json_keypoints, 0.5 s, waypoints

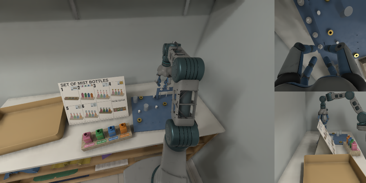R 624 -155 176, 0 0 -100, -33 95 0, 38, tips 0 -28 157, 29 0 158, 0 28 157, -29 0 158. Base. Camera 21 148 720, 71 -13 -70, -18 -98 0
{"arm": {"points": [624.3, -155.0, 295.9, 633.6, -182.2, 175.9, 614.9, -127.7, 175.9], "thumb": [0.0, -28.2, 157.4], "index": [28.9, 0.0, 157.7], "middle": [0.0, 28.4, 157.3], "ring": [-28.7, 0.0, 157.7]}, "base": [0.0, 0.0, 0.000]}

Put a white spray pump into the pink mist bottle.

{"arm": {"points": [622.3, -156.0, 259.7, 629.4, -176.8, 139.7, 615.1, -135.1, 139.7], "thumb": [0.0, -21.3, 154.5], "index": [16.6, 0.0, 153.6], "middle": [0.0, 17.8, 153.4], "ring": [-16.4, 0.0, 153.6]}, "base": [0.1, 0.0, 0.000]}
